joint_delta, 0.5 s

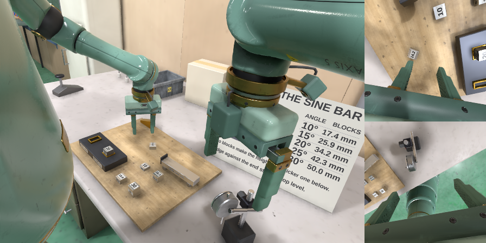R joints 75 36 -90 117 106 -106 115, 359 -120 286, 0 0 -100, 0 -100 0, 110. L joints 28 50 -57 93 75 -85 -41, 369 327 89, 0 1 -100, -98 22 0, 48. Torso joints 476. Camera 160 -308 514, 43 75 -50, 89 -45 8

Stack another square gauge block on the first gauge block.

R500500500500500500499500 L543442499371507522341500
